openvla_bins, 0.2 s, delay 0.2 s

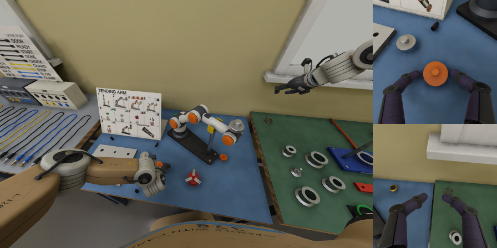R 452 -151 583, 7 3 100, 99 7 -8, 29, tips 0 -23 146, 0 23 147. L -156 232 684, -16 5 99, 97 -18 17, 65, tips 0 41 146, 0 -40 146. Base. Head -9 47. Camera 663, 0 -68 -73

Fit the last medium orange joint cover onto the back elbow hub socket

128 128 128 128 128 128 59 128 128 128 128 128 128 129 128 127 126 128 128 120 128 124 128 128 132 128 128 128 128 128 128
